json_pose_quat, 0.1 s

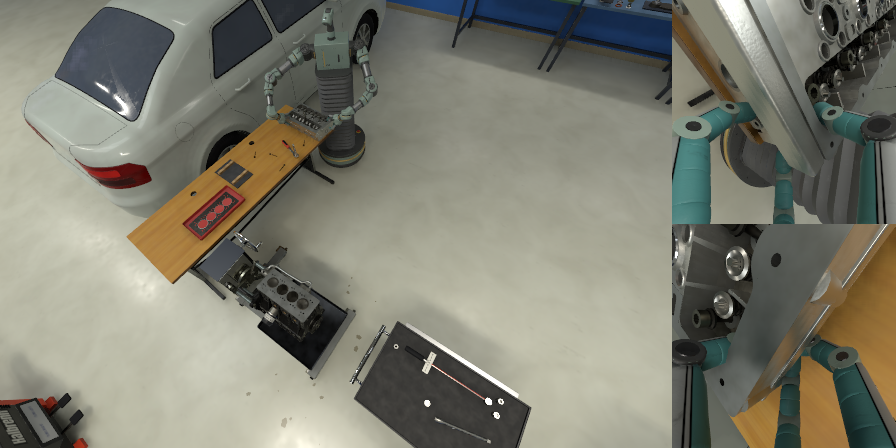R 358 -433 808, -49 38 -78, 60 -51 -62, 20, tips 0 -33 143, 12 7 147, 4 7 141. L 432 -44 826, -40 -61 -68, -37 -57 73, 59, tips 0 38 146, 32 -19 146, -32 -19 146. Base. Camera 2406 183 2515, -49 -8 -87, -2 100 -9
{"right": {"position": [0.358, -0.433, 0.808], "rotation": [0.292, -0.855, -0.402, 0.149], "gripper": 0.020, "thumb": [0.000, -0.033, 0.143], "index": [0.012, 0.007, 0.147], "middle": [0.004, 0.007, 0.141]}, "left": {"position": [0.432, -0.044, 0.826], "rotation": [0.383, 0.879, -0.259, -0.114], "gripper": 0.059, "thumb": [0.000, 0.038, 0.146], "index": [0.032, -0.019, 0.146], "middle": [-0.032, -0.019, 0.146]}, "base": [0.000, 0.000, 0.000]}

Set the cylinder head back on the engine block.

{"right": {"position": [0.353, -0.435, 0.809], "rotation": [0.315, -0.847, -0.392, 0.171], "gripper": 0.036, "thumb": [0.000, -0.012, 0.136], "index": [-0.032, -0.015, 0.104], "middle": [0.028, -0.017, 0.110]}, "left": {"position": [0.431, -0.044, 0.826], "gripper": 0.051, "thumb": [0.000, 0.034, 0.146], "index": [0.028, -0.017, 0.146], "middle": [-0.028, -0.016, 0.146]}}
